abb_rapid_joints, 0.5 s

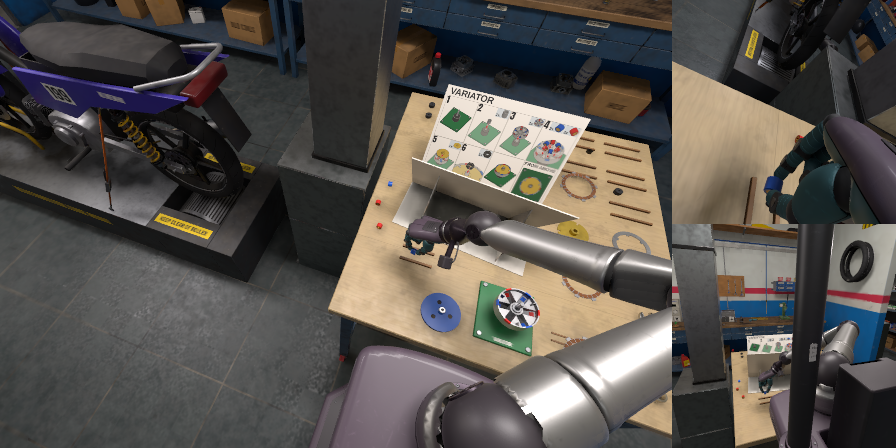R joints 46 84 58 105 -70 23 -32, 483 116 102, 1 0 -100, 30 95 0, 3, tips 15 33 124, 16 59 126, 6 44 68, -10 41 60, -22 40 55. Torso joints 881. Base. Camera 8 177 912, 50 18 -85, 34 -94 0
MoveAbsJ [45.6,83.7,58.4,104.9,-69.8,23.0,-32.4], vmax, fine, tool0;
g_MoveTo 2.8;
Set_thumb [14.8,33.3,124.4];
Set_index [16.2,58.6,125.9];
Set_middle [6.3,43.6,68.5];
Set_ring [-10.3,41.0,60.5];
Set_little [-21.8,40.1,54.9];
Set_torso [881.1];
Set_base [0.0,0.0,0.0];

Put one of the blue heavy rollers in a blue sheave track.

MoveAbsJ [71.1,84.7,66.7,105.6,-59.4,37.9,-53.0], vmax, fine, tool0;
g_MoveTo 0.5;
Set_thumb [15.5,37.9,123.3];
Set_index [16.3,54.4,124.7];
Set_middle [6.2,43.5,68.6];
Set_ring [-10.5,41.3,60.4];
Set_little [-21.4,40.1,54.7];
Set_torso [882.5];
Set_base [0.1,0.1,0.0];
